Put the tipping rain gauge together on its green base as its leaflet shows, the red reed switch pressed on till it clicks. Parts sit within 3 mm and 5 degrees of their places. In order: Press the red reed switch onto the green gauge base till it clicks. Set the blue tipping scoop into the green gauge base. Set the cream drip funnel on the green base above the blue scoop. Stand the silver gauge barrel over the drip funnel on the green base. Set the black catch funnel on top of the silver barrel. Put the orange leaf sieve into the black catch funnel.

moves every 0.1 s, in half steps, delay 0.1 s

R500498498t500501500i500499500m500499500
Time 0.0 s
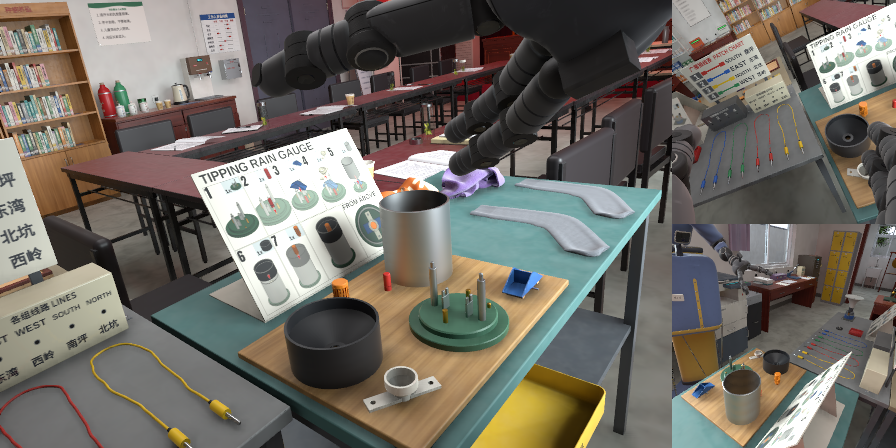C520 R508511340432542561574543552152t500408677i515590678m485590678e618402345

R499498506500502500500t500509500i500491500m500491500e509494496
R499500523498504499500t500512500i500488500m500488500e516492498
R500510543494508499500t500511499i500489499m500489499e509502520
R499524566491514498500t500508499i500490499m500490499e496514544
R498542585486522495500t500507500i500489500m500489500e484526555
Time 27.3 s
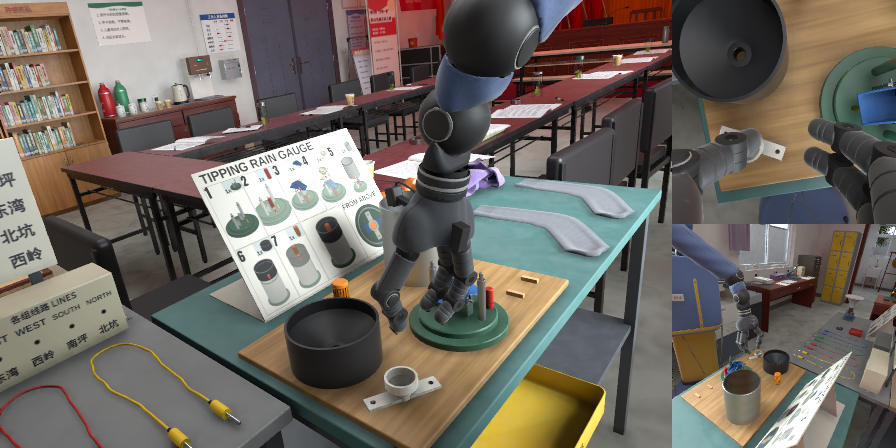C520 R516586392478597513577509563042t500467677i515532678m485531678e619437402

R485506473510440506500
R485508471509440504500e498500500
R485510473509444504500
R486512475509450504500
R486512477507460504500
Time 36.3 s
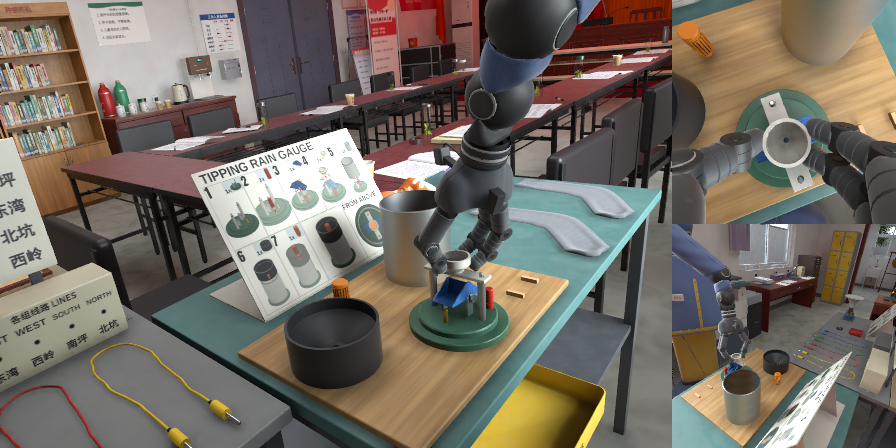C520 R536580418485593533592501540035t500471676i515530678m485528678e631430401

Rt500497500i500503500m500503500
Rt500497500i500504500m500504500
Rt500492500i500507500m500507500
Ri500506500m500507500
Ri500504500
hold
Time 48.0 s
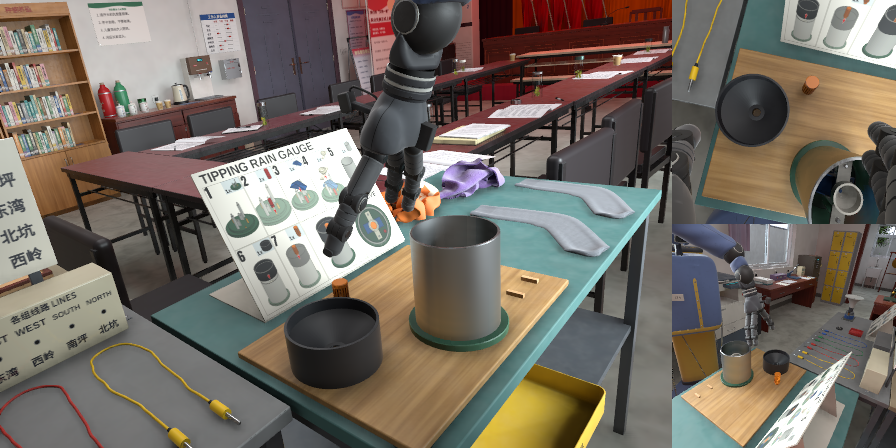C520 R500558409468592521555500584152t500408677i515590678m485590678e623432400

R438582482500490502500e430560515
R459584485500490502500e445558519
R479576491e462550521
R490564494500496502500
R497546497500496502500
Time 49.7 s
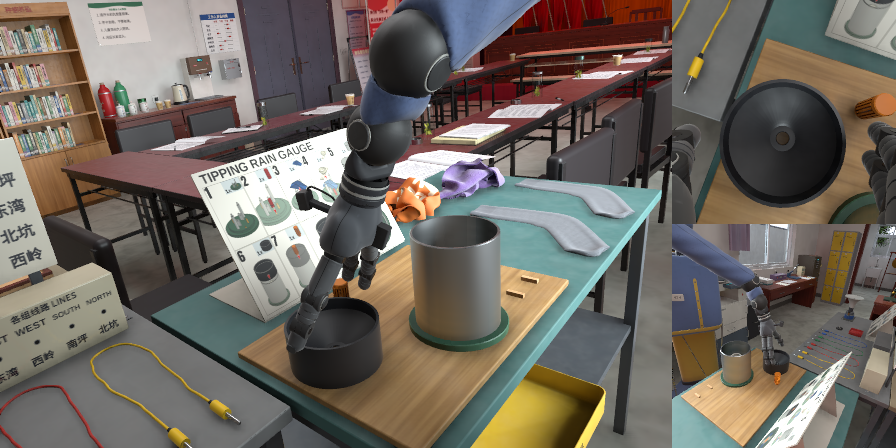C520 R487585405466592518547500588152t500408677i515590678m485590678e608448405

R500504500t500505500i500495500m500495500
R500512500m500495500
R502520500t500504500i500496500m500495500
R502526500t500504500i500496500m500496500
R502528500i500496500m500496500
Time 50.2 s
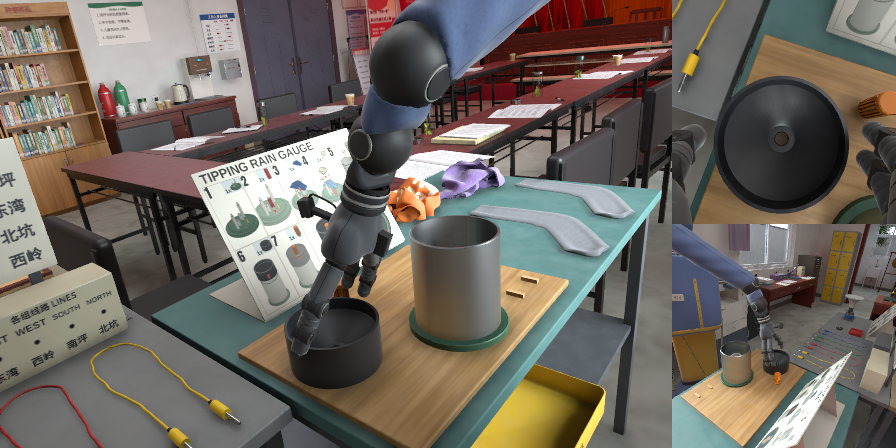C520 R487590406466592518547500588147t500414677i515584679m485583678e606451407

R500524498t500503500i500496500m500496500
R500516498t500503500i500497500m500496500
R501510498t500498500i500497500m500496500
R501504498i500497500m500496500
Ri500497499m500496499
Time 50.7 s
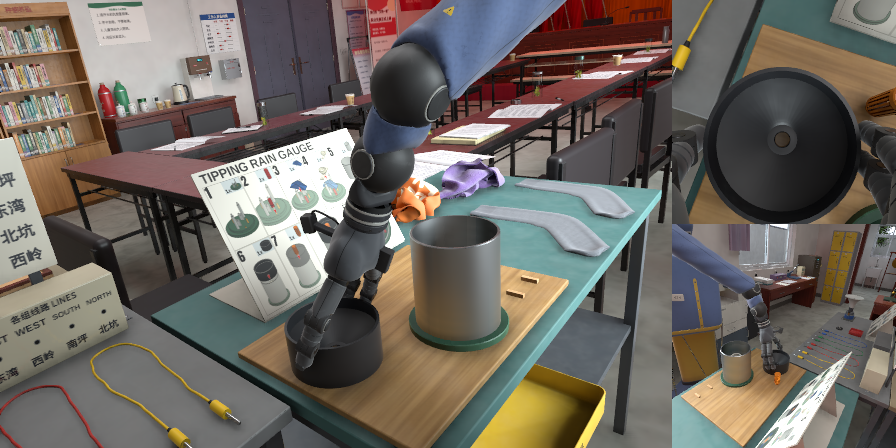C520 R487594406466592518547500588140t500415677i515578679m485577678e605453408

Ri500497500m500501500
Ri500497500m500502500
Ri500496500
hold
Rt500512502i500495501m500493501
Rt500523503i500488502m500484502
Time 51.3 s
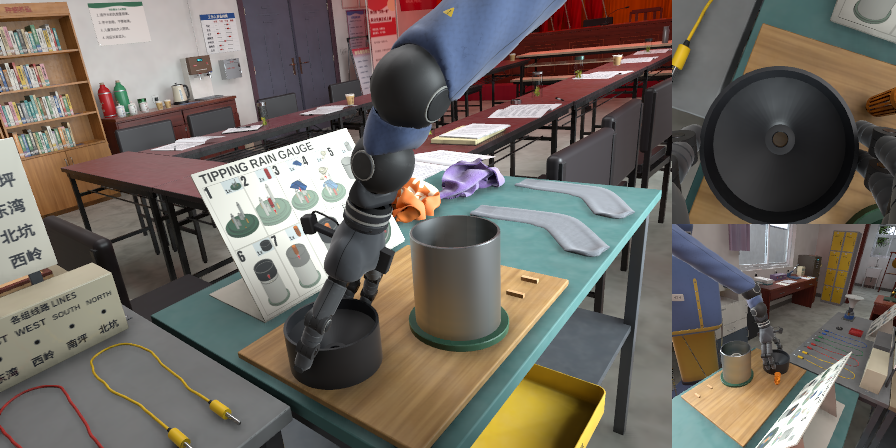C520 R487594406466592518547500588138t500415677i515574678m485577678e605453408

R500496498t500531504i500480503m500478503
R500484498t500526503i500477502
R501466498t500527503i500474502m500477502
R502440500500502500500e517466486
R504418499500504500500
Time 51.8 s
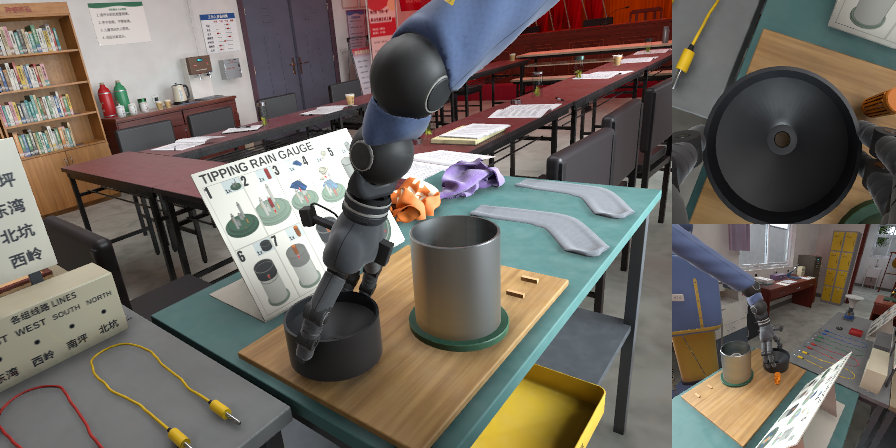C520 R488588406466592518547500588132t500420677i515575678m485575678e607449406

R508396500500506500500
R513388503500508500500
R522388505500508500500
R530392507500510500500
R544396510500510498500e558444478
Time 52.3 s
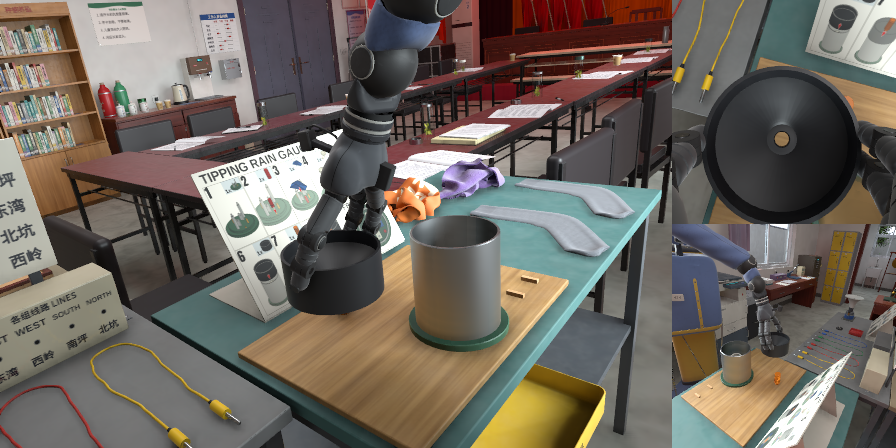C520 R493560407467592521553500585132t500420677i515575678m485575678e619434400

R557406515500510498500e567446480
R576424519500512500500
R592446525500512500500
R602472529500510498500
R604494529500510498500e586488514
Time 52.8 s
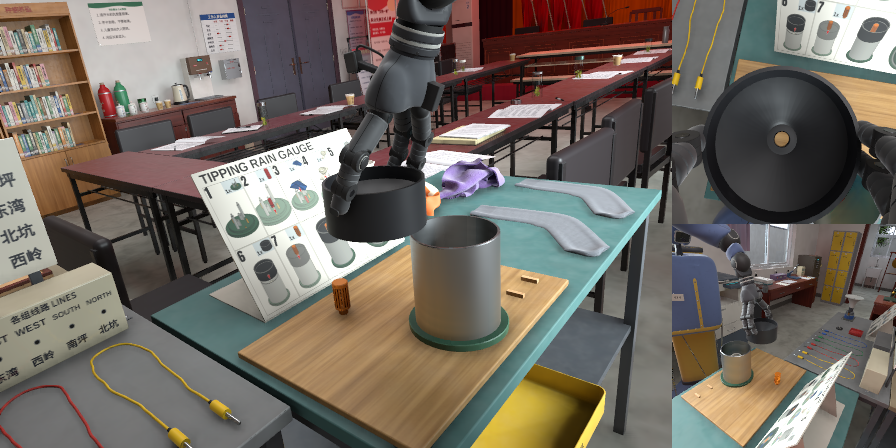C520 R514543413469592524561500579132t500420677i515575678m485575678e642423399

R596514524500508498500e576498517
R583522519501506498500e564506520
R565526515501504498500e546510520
R548524511500504498500e535510516
R532518507e522508513
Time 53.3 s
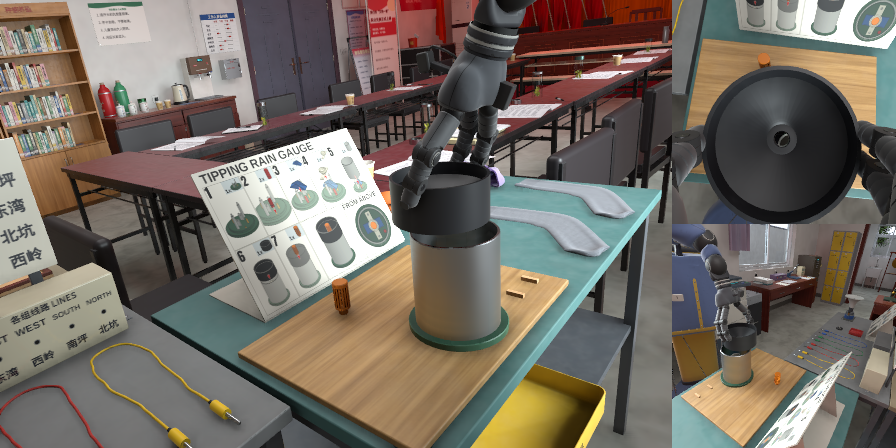C520 R534549419470592525565500576132t500420677i515575678m485575678e658424403

R519512504
R508504500
hold
hold
hold
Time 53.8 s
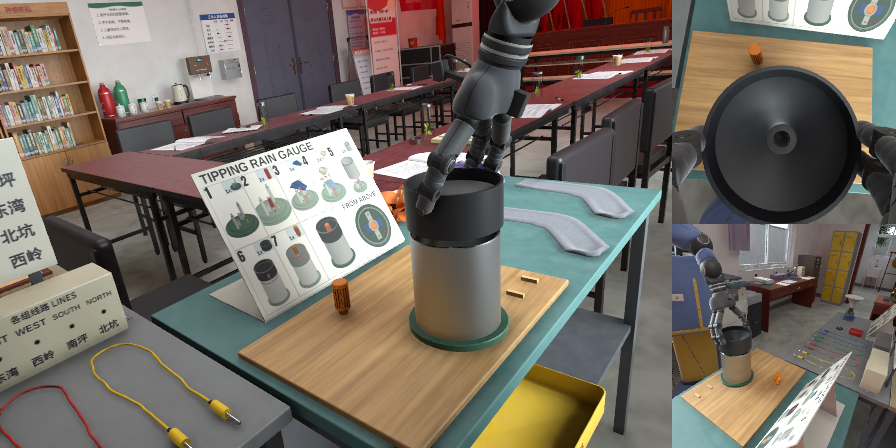C520 R537551420471592525566500575132t500419677i515575678m485575678e660424404

hold
hold
R497496497
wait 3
R499500496
R499504496
R499508494502500500500
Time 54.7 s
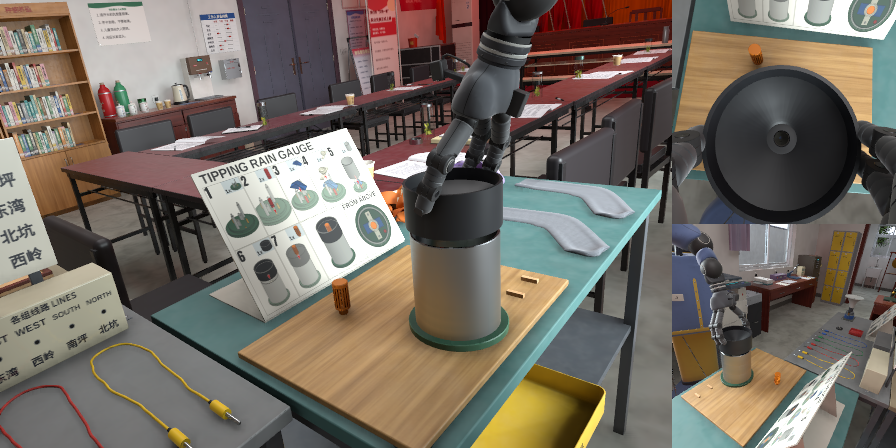C520 R537551419471592525566500575132t500419677i515575678m485574678e659424404

R499510494
R499508494
R499508496
R500508498
R498508499
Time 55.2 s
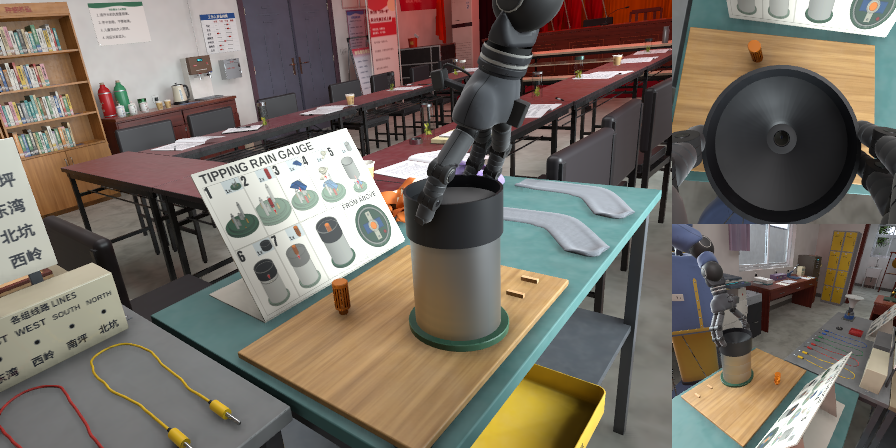C520 R537554419471592526566499575133t500419677i515574678m485574678e658425405

R497506497
R499508496
R499508496
R500508498
R500506498
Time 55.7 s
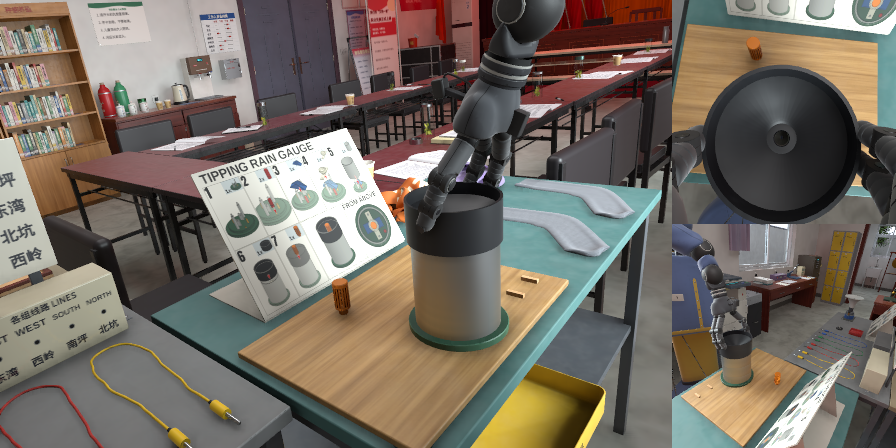C520 R537557419471592526566499575132t500419677i515574678m485574678e657427406

R499496496
hold
hold
hold
hold
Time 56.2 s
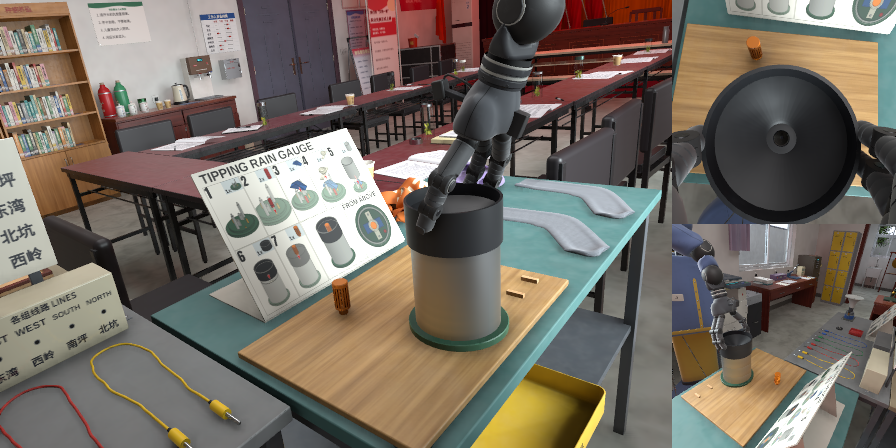C520 R537557419471592526566499575134t500418677i515575678m485574678e657427406

hold
Rt500519503i500483502m500486502
Rt500506501i500495501m500496501
Rt500499500i500501500m500501500
Rt500498500i500502500m500502500
Rt500497500i500503500m500503500
Rt500497500i500505500m500505500
Rt500493501i500512500m500508501
Rt500495501i500511500m500508501
Rt500495500i500508500m500509500
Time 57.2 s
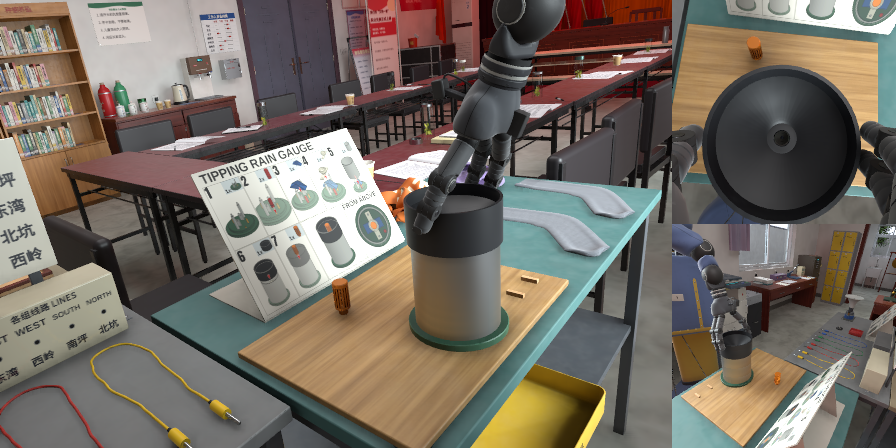C520 R537557419471592526566499575152t500409677i515588678m485585679e657427406

hold
R500494498t500503499i500495500m500497499
R500474498t500512500i500488500m500489500
R494452499i500488500m500489500
R473436507t500511499i500489499m500490499
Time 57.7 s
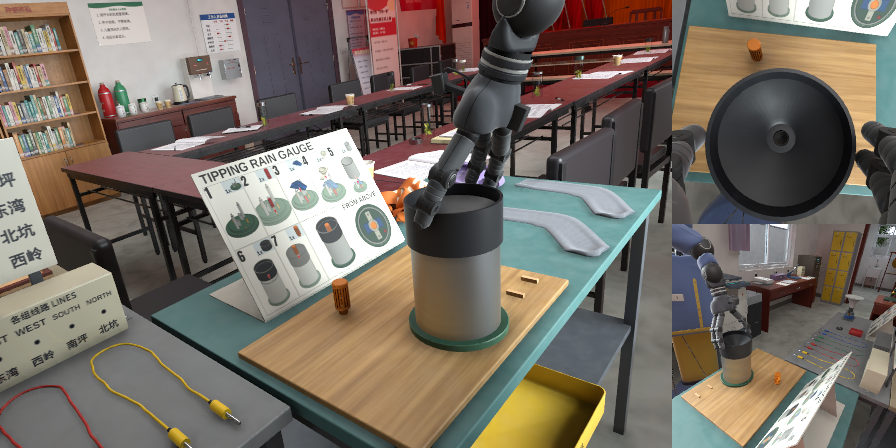C520 R536552419471592526566499575139t500418677i515580678m485580679e659425405

R448434516t500499500i500489500m500490499
R424454526500498498500t500493500i500488500m500490500e445496486
R407478533497496497500i500488500m500488500e422510494
R401500534497496497500i500488500m500488500
R403516533497496497500i500488500m500489500
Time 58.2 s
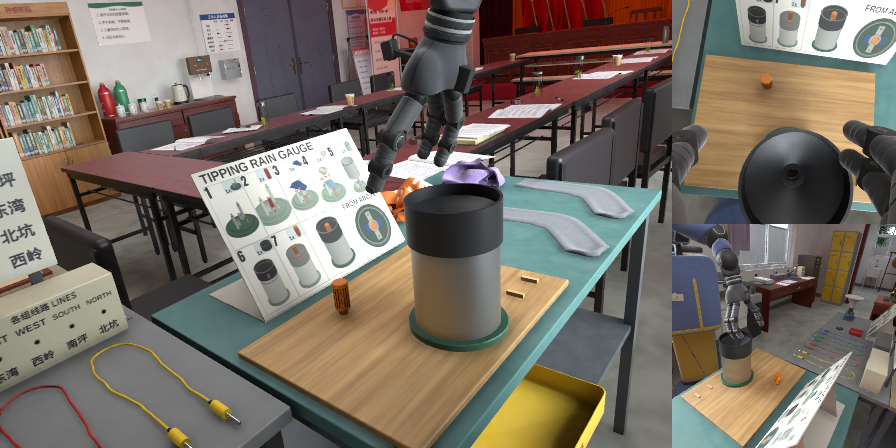C520 R517543426473593523564500577127t500413677i515562678m485563678e643425402

R411534532500496498500i500488500m500488500
R419550530500496498500i500488500m500488500
R428566525498496499500i500488500m500488500
R437578521498496499500i500488500m500488500
R452588516500496498500i500490500m500488500
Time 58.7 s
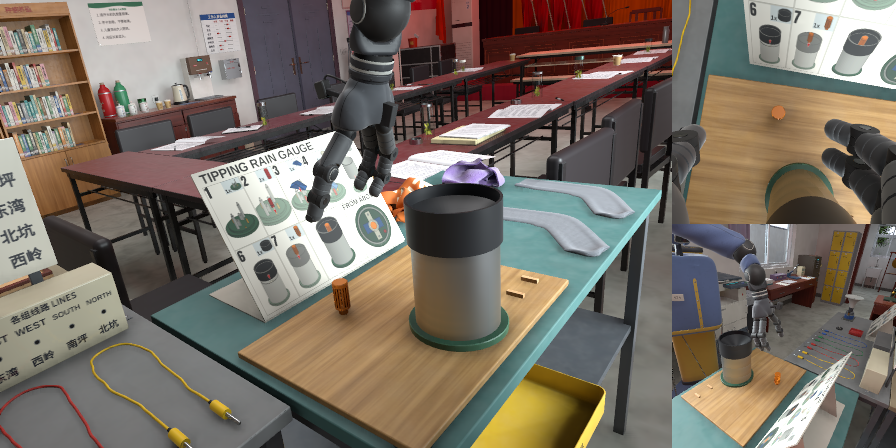C520 R496557435475595519561500579110t500413677i515544678m485546678e621438405

R464592511500496498500t500517501i500497500m500496500e443560520
R477590506500496500500t500513500i500497500m500498500e456556521
R484582504500496500500t500518499i500498500m500498500
R494566501500498500500t500518499m500497500
R498552500t500519499
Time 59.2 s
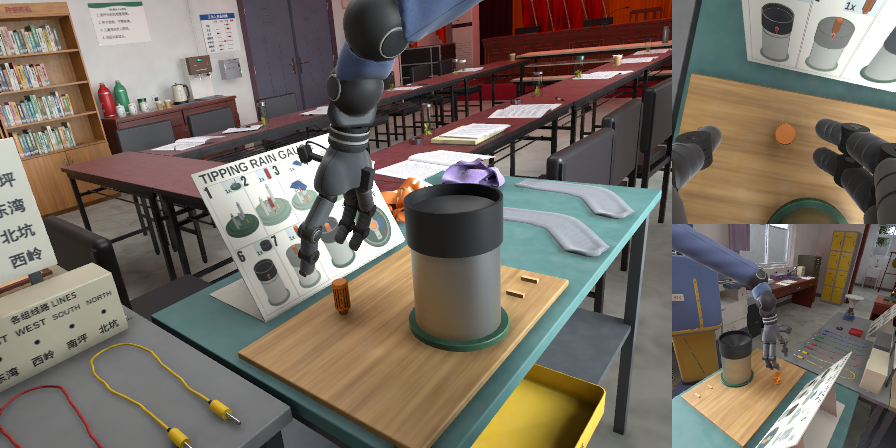C520 R490580437477596517559500581082t500434677i515539678m485539678e610452410

R500534498t500516500i500499500
R499522496500498500500t500512500
R500508498t500512500
R500502498500500500500t500512500
Rt500507499i500493499m500493499
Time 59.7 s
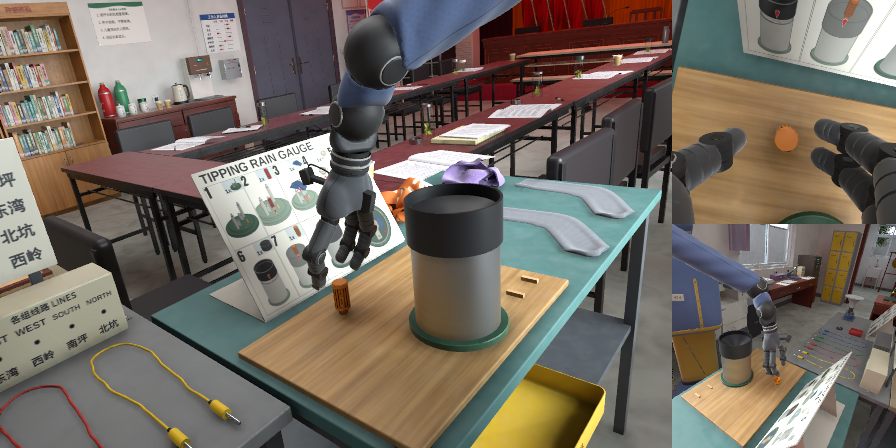C520 R490586437477596517558500581059t500456677i515538678m485538678e608455411

Rt500502500i500499500m500499500
Rt500505499i500497499m500497499
Rt500502500i500503500m500503500
R501498498
hold
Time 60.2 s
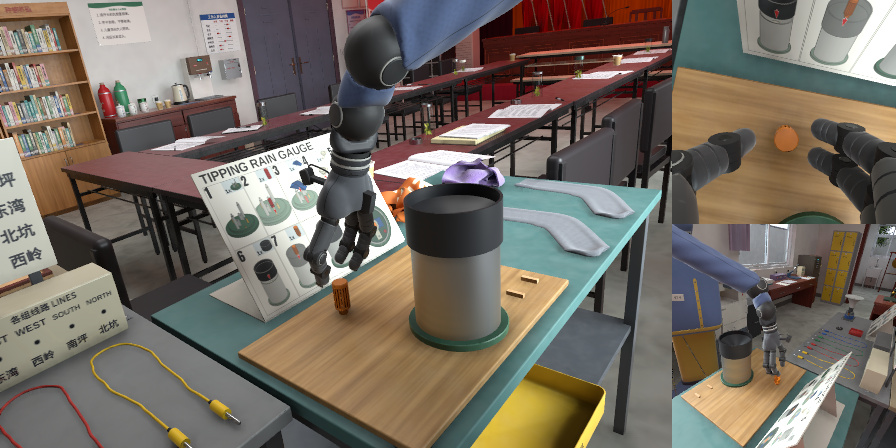C520 R490586437477596517558500581052t500461676i515536678m485536678e609455411

hold
hold
R502504500t500504500i500496500m500496500
R502512500
R501522498t500504500i500496500m500496500
R500528498t500504500i500496500m500496500
